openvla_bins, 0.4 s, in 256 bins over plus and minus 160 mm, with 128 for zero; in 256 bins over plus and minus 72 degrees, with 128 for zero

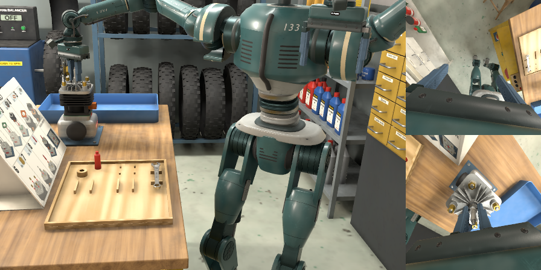R -470 -213 1564, -3 93 36, -88 -20 44, 20. L 278 -155 921, -3 93 36, -86 -21 46, 110. Base. Camera 617, 3 -93 -36

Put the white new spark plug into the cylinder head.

128 128 128 128 110 121 80 128 128 128 128 128 128 255 128 128 128
